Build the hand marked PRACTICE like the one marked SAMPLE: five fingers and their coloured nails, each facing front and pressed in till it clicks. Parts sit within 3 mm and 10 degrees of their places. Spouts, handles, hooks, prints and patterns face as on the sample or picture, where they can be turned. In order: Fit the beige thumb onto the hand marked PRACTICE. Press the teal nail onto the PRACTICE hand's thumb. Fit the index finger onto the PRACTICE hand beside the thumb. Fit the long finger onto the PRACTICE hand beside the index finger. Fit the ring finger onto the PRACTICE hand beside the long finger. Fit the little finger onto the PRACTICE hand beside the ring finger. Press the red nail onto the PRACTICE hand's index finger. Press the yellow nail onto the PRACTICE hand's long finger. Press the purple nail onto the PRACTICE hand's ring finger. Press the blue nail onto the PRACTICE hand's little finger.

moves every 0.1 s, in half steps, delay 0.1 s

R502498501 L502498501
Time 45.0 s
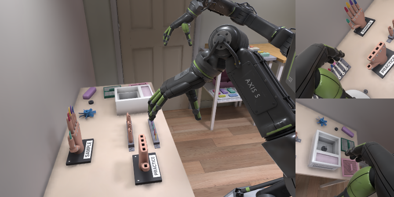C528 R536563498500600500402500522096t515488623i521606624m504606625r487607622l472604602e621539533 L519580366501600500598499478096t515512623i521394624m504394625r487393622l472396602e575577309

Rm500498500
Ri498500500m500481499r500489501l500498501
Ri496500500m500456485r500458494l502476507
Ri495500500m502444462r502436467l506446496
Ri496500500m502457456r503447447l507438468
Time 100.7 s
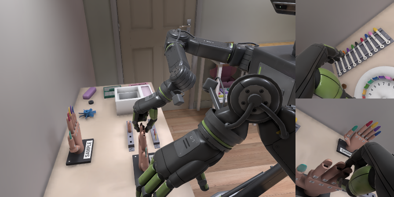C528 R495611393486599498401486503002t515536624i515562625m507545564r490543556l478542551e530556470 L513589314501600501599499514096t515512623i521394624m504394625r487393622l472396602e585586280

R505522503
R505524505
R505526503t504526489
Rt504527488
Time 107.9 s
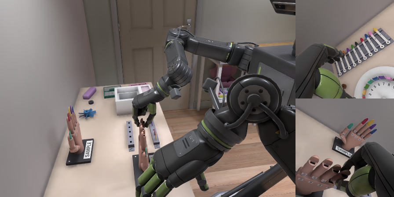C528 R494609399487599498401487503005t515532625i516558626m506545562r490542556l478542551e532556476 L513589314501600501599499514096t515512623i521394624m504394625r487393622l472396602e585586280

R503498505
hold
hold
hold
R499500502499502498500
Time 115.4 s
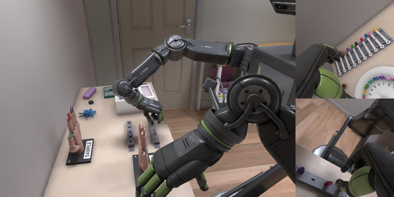C528 R506635436512599503599488501007t515531625i515562626m507543574r490541566l479539560e529565472 L513589314501600501599499514096t515512623i521394624m504394625r487393622l472396602e585586280

hold
hold
hold
R495508503
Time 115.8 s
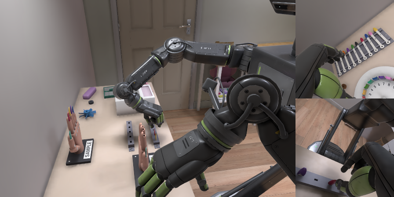C528 R506638436513599502599487496007t515531625i515562626m507543574r490541566l479539560e529565473 L513589314501600501599499514096t515512623i521394624m504394625r487393622l472396602e585586280

R491520504500498500500t500506500i501495500
R493524502
R499520502t500506500i501494500
Rt500506500i500494500
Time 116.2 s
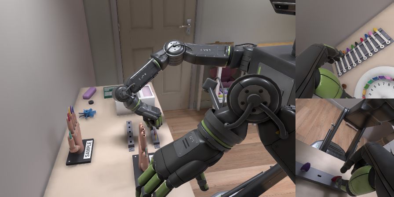C528 R505642436513599502599487497000t515536625i516558626m507543574r490541566l479539560e529569470 L513589314501600501599499514096t515512623i521394624m504394625r487393622l472396602e585586280

Rt500506500i500495500
R501498502t500506500i501494500
Rt500505498i501494498
Rt501509496i502490496m500500497r500500497l500500498
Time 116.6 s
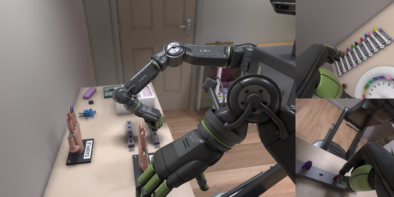C528 R505643436513599502599487497000t515540625i516555627m507543574r490541566l479539560e529569470 L513589314501600501599499514096t515512623i521394624m504394625r487393622l472396602e585586280

Rt502512495i502488495l501500497
Rt502515494i502491496m500500497r500500497
Rt502514495i501493497m500500497r500500497l501501497
R502496501m500500497r500500497
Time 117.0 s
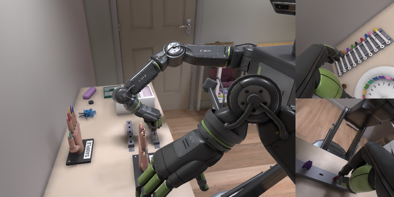C528 R505643436513599502599487497000t515538625i517550625m507543571r490540563l479539557e529569470 L513589314501600501599499514096t515512623i521394624m504394625r487393622l472396602e585586280

R502478501
R502458501500496500500m500500497r500500497l500500498
R500444500500476500500
R500438500500454500500i501494497m500500497r500501497l500500498
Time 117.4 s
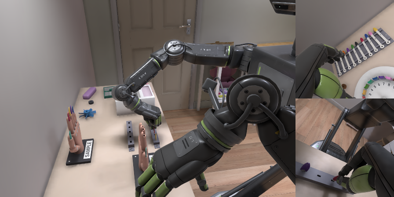C528 R505637436513599503599487501000t515538625i517550625m507543567r490540560l479540554e529565470 L513589314501600501599499514096t515512623i521394624m504394625r487393622l472396602e585586280

R497440495500440500500
R492444490500436500500i501494497m500500497r500501498l500501498
R486448484500436500500e500468446
R483452479500436500500e505460441
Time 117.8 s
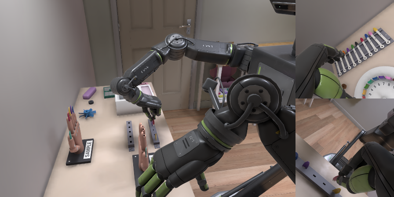C528 R503624434510599507589488544000t515538625i517550625m507543564r490541557l479541552e529557461 L513589314501600501599499514096t515512623i521394624m504394625r487393622l472396602e585586280

R481456476500436500500i501494497m500502499r499501499l500501499e510456440
R482456474500436500500e511460449
R487458472500436500500e513464460
R492458469500436500500
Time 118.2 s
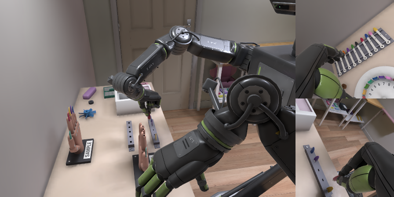C528 R499616429506599511563487577000t515538625i517550625m507545563r490542556l478542551e531550453 L513589313501600501599499514096t515512623i521394624m504394625r487393622l472396602e585586280

R494458467500436500500
R497458466500436500500
R501460465500438500500
R503460464500438500500
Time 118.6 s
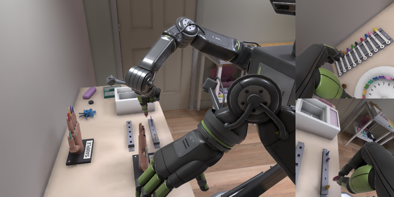C528 R497606421500599513513487598000t515538625i517550625m507545563r490542556l478542551e536539448 L513589314501600501599499514096t515512623i521394624m504394625r487393622l472396602e585586280

R505460464498436499500
R505460464498436499500t503515495i501494497r500501499
R503460464498436501500
R503462464498436501500e522464512
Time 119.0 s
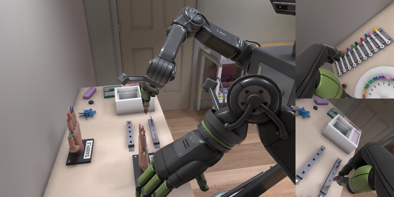C528 R497597412494599511465487593000t515538625i517550625m507545563r490543556l478542551e540531450 L513589314501600501599499514096t515512623i521394624m504394625r487393622l472396602e585586280

R505466460500438500500
R505470458500438500500
R506478454498436499500
R506486454498436499500
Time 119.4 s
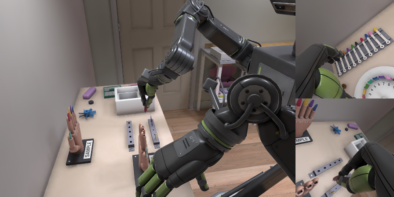C528 R498590402489599507426487566000t515538625i517550625m507545563r490543556l478542551e543526454 L513589313501600501599499514096t515512623i521394624m504394625r487393622l472396602e585586280

R505494452498436499500
R505496450500438500500
R507500444500438500500
R505506443498444499500
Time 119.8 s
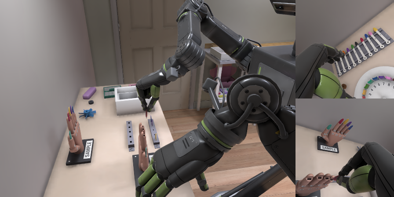C528 R498589392487599502405487530000t515538625i517550625m507545563r490543556l478542551e543526457 L513589314501600501599499514096t515512623i521394624m504394625r487393622l472396602e585586280

R496524460498466499500
R489536478
R492526492
hold
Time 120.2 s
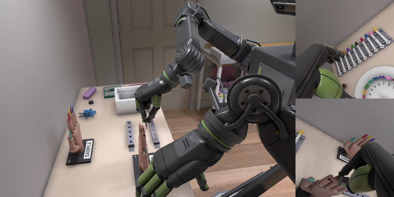C528 R497595382488599499401488503000t515538625i517550625m507545563r490543556l478542551e540531456 L513589314501600501599499514096t515512623i521394624m504394625r487393622l472396602e585586280

hold
Rt503515495i501495498
hold
hold
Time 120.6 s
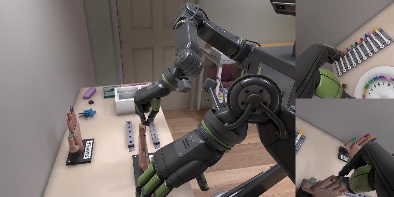C528 R497595382488599498401488504000t515538625i517550625m507545563r490543556l478542551e540531456 L513589314501600501599499514096t515512623i521394624m504394625r487393622l472396602e585586280

R499500502
R496504501
R493504502
R495506503
